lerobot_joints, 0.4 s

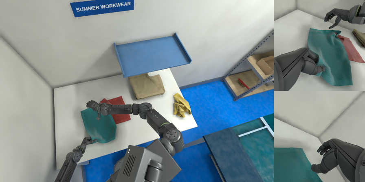R joints 54 12 -75 69 12 -36 52, 644 53 94, 32 16 -93, 84 41 36, 40, tips 13 13 104, 18 66 105, 4 66 105, -11 66 103, -24 67 92. L joints 28 63 -65 107 83 -25 50, 415 156 59, -25 -79 -56, -92 2 38, 0, tips 13 -34 105, 19 -46 107, 4 -43 107, -10 -38 102, -23 -40 92. Torso joints 791. Base. Camera 119 49 1214, 35 -32 -88, -59 -80 6
{"right_j1.pos": 53.8, "right_j2.pos": 11.9, "right_j3.pos": -74.6, "right_j4.pos": 68.7, "right_j5.pos": 12.1, "right_j6.pos": -35.7, "right_j7.pos": 52.2, "right_grip.pos": 50, "right_thumb_x.pos": 12.6, "right_thumb_y.pos": 13.1, "right_thumb_z.pos": 104.4, "right_index_x.pos": 17.9, "right_index_y.pos": 65.9, "right_index_z.pos": 105.2, "right_middle_x.pos": 3.6, "right_middle_y.pos": 66.0, "right_middle_z.pos": 105.3, "right_ring_x.pos": -10.8, "right_ring_y.pos": 66.0, "right_ring_z.pos": 102.5, "right_little_x.pos": -23.5, "right_little_y.pos": 67.1, "right_little_z.pos": 91.7, "left_j1.pos": 28.3, "left_j2.pos": 62.8, "left_j3.pos": -65.0, "left_j4.pos": 106.8, "left_j5.pos": 83.4, "left_j6.pos": -24.8, "left_j7.pos": 50.0, "left_grip.pos": 0, "left_thumb_x.pos": 13.4, "left_thumb_y.pos": -33.5, "left_thumb_z.pos": 105.1, "left_index_x.pos": 19.1, "left_index_y.pos": -45.6, "left_index_z.pos": 106.5, "left_middle_x.pos": 4.4, "left_middle_y.pos": -42.6, "left_middle_z.pos": 107.4, "left_ring_x.pos": -10.4, "left_ring_y.pos": -38.3, "left_ring_z.pos": 102.1, "left_little_x.pos": -22.8, "left_little_y.pos": -39.8, "left_little_z.pos": 91.9, "t1.pos": 790.8, "forward.pos": 0.0, "left.pos": 0.0, "turn_left.pos": 0.0}

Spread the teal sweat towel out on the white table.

{"right_j1.pos": 53.4, "right_j2.pos": 17.4, "right_j3.pos": -73.8, "right_j4.pos": 76.1, "right_j5.pos": 14.0, "right_j6.pos": -41.0, "right_j7.pos": 52.4, "right_grip.pos": 22, "right_thumb_x.pos": 12.6, "right_thumb_y.pos": 25.2, "right_thumb_z.pos": 104.4, "right_index_x.pos": 17.9, "right_index_y.pos": 53.8, "right_index_z.pos": 105.2, "right_middle_x.pos": 3.6, "right_middle_y.pos": 53.8, "right_middle_z.pos": 105.3, "right_ring_x.pos": -10.8, "right_ring_y.pos": 53.4, "right_ring_z.pos": 102.5, "right_little_x.pos": -23.6, "right_little_y.pos": 55.3, "right_little_z.pos": 91.8, "left_j1.pos": 28.3, "left_j2.pos": 62.8, "left_j3.pos": -65.1, "left_j4.pos": 106.9, "left_j5.pos": 83.1, "left_j6.pos": -24.8, "left_j7.pos": 50.3, "left_grip.pos": 0, "left_thumb_x.pos": 14.6, "left_thumb_y.pos": -51.6, "left_thumb_z.pos": 97.6, "left_index_x.pos": 16.7, "left_index_y.pos": -31.6, "left_index_z.pos": 100.7, "left_middle_x.pos": 4.0, "left_middle_y.pos": -34.3, "left_middle_z.pos": 103.3, "left_ring_x.pos": -10.4, "left_ring_y.pos": -39.0, "left_ring_z.pos": 102.1, "left_little_x.pos": -22.6, "left_little_y.pos": -40.5, "left_little_z.pos": 91.9, "t1.pos": 790.8, "forward.pos": 0.0, "left.pos": -0.2, "turn_left.pos": 0.0}
